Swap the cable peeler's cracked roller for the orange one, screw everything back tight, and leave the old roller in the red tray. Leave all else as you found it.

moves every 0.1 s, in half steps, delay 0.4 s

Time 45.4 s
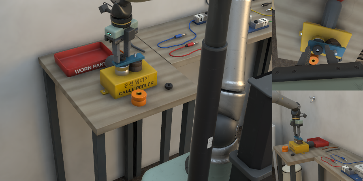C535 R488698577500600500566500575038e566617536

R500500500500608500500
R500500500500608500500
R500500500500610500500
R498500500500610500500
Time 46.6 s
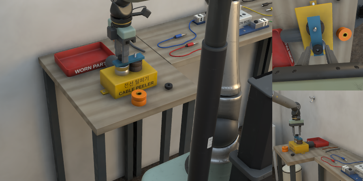C535 R488698577500600500539500408038e554612521

R500500500500610500500
R500500500500608500500
R500500498500608500500
R500500500500610500500
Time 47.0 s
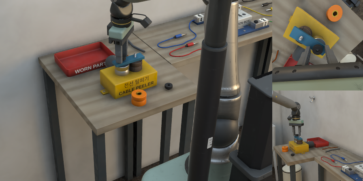C535 R488698577500600500458500409038e552611520

R500500500500610500500
R500500500500608500500
R500500500500608502500
R500500500500610502500
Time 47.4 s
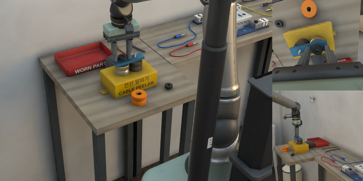C535 R488698577500600500404500471038e551611518

R500500500500610500500
R500500500500610500500
R500500500500608500500
R500500500500584500500
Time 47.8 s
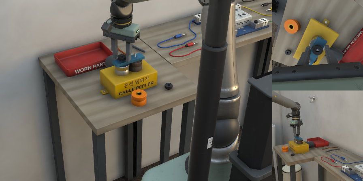C535 R488698577500600500414500552038e549611517

R500500502500540500500
R500500500
hold
R500500500500500500462
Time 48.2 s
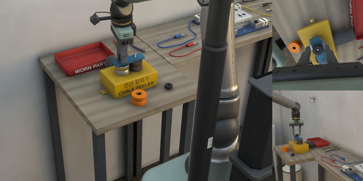C535 R488698577500600500478500598038e549611516

hold
hold
hold
hold
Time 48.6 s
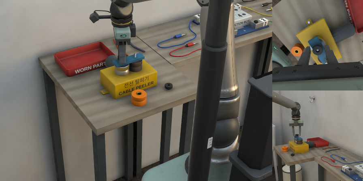C535 R488698577500600500488500599038e548611516

hold
R500500500500454500500e506500508
R500500500500408500500
R500498500500392500500
R500498500500392500500
R500498500500392500500
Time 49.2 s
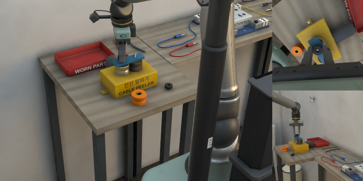C535 R488698577500600500484500599026e548611516

R500498500500392500500
R500498500500392500500
R500498500500392500500
R500498500500392500500
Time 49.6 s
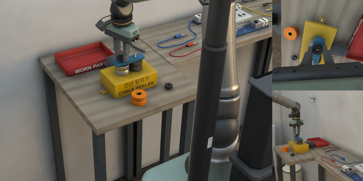C535 R488698577500600500412500547026e550611517

R500498500500392500500
R500498500500392500500e510502509
R500498500500392500500
R500496500500392500500
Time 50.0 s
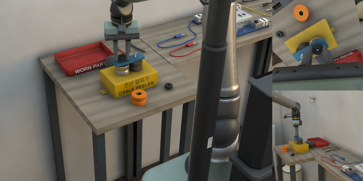C535 R488698577500600500403500477026e550611518

R498496500500392500500
R498496500500392500500
R498496500500392500500
R500496500500390502500
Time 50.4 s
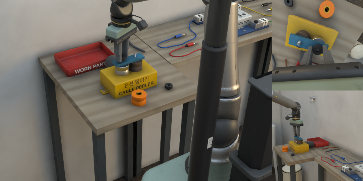C535 R488698577500600500451500413026e552611519

R500496500500392502500e514502511
R498496500500392500500
R498496500500392500500
R498496500500392500500
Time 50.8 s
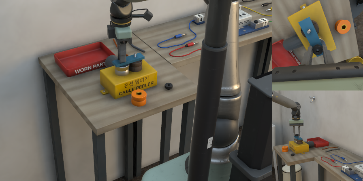C535 R488698577500600500531500405026e553612521

R500494500500392500500e518506519
R500494500500392502500
R500494500500392502500
R500494500500392500500
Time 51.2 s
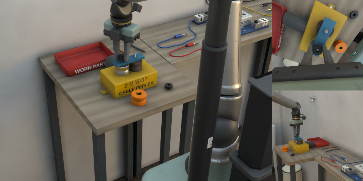C535 R488698577500600500591500458026e556612523

R498494500500400500500e536520548
R500494500500438500500
R500494500500478502500
hold
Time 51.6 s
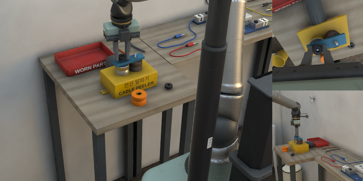C535 R488698577500600500588500548026e561615530

hold
R500494500500502500512
hold
hold
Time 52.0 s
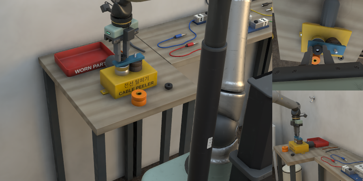C535 R488698577500600500571500571026e565617535

hold
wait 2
R500502500500508500500
R500502500500546500500
R500502498500586500500
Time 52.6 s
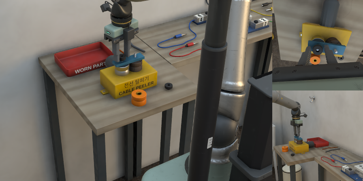C535 R488697577500600500571500570038e565617535

R500500498500606500500
R500500500500610500500
R500500500500608500500
R500500500500608500500
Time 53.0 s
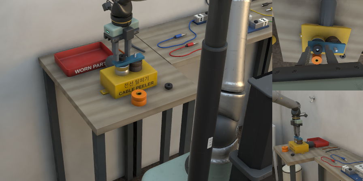C535 R488697578500600500581500559038e564616533

R500500500500608500500
R500500500500610500500
R500500500500610500500
R500500500498608500500
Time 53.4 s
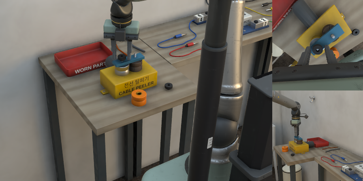C535 R488697577500600500596500471038e556612523

R500500500498608500500
R500500500500610500500
R500502500500610500500
R500502500500610500500
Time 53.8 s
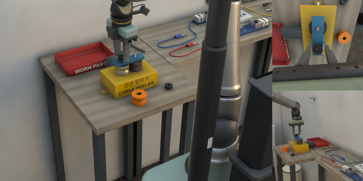C535 R488697577500600500551500414038e554612521

R500500500500610500500
R500500500500608500500
R500500500500608500500e499500504
R500500500498610500500
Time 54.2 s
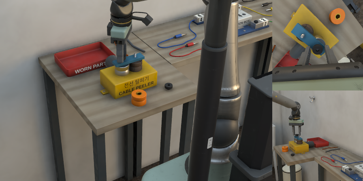C535 R488698577500600500471500404038e552611519

R502500500498610500500
R498500500500608500500
R500500500500610500500
R500502500500610500500
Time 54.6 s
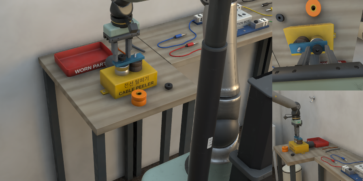C535 R488698577500600500409500458038e551611518

R500500500500610500500
R498500500500608500500
R500500500500608500500
R500500500500602500500
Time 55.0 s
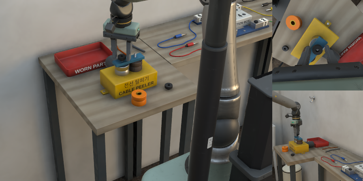C535 R488698577500600500408500539038e550611517

R500500500500564500500
R500500500500522500500
hold
R500500500500500500462
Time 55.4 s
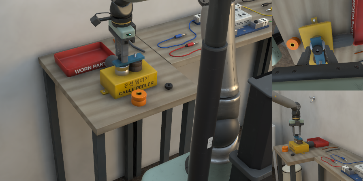C535 R488698577500600500476500597038e549611516

hold
hold
hold
hold
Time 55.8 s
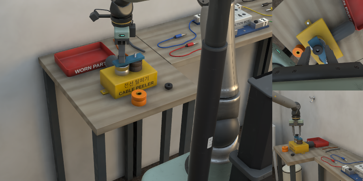C535 R488698577500600500495500600033e549611516

hold
R500500500500452500500
R500500500500406500500
R500500500500392500500
R500500500500392500500
R500498500500392500500e508502508
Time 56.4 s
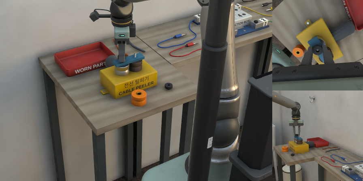C535 R488698577500600500490500600026e549611516

R500498500500390500500
R500498500500390500500
R500498500500390500500
R500498500500390500500
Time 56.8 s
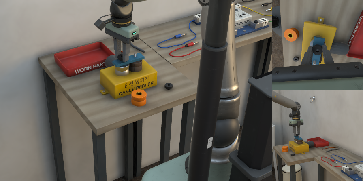C535 R488698577500600500421500561026e549611517

R500498500500390500500
R500498500500390500500
R500498500500390502500
R498498500500392502500
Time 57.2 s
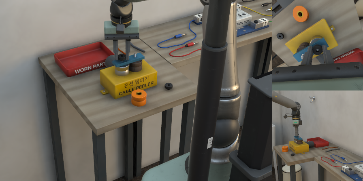C535 R488698577500600500402500481026e550611518

R498498500500392500500e510502511
R498496500500390500500
R500496500500390502500
R500496500500390502500
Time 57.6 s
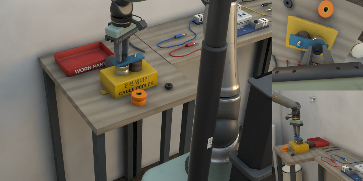C535 R488698577500600500448500414025e551611519

R500496500500390500500
R500496500500390500500e513502515
R500496500500392500500
R500496500500390500500
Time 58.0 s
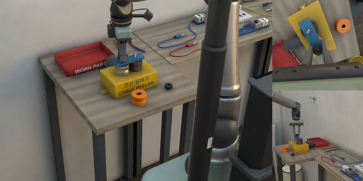C535 R488698577500600500538500408025e554612521

R500496500500390500500
R500496500500390500500e523508524
R500496500500392500500
R500496500500390500500
